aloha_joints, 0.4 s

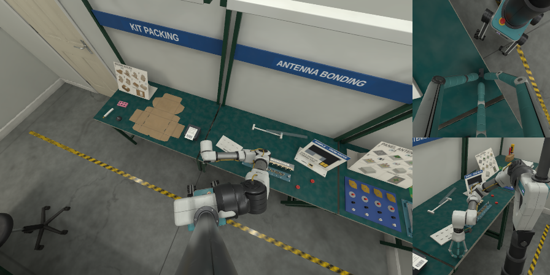R joints 39 37 -79 128 45 -97 -5, 352 -63 21, -1 0 -100, 1 100 0, 14, tips 0 -14 200, 12 7 200, -11 7 200. Torso joints 457. Base. Camera 37 -16 1160, 41 -6 -91, -16 -99 0
[0.676, 0.641, -1.385, 2.236, 0.783, -1.688, -0.085, 0.08, 0.000, -0.014, 0.200, 0.012, 0.007, 0.200, -0.011, 0.007, 0.200, 0.457, 0.000, 0.000, 0.000]

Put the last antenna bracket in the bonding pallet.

[0.668, 0.639, -1.394, 2.221, 0.768, -1.672, -0.092, 0.08, 0.000, -0.013, 0.200, 0.012, 0.007, 0.199, -0.012, 0.007, 0.200, 0.457, 0.000, 0.000, 0.000]
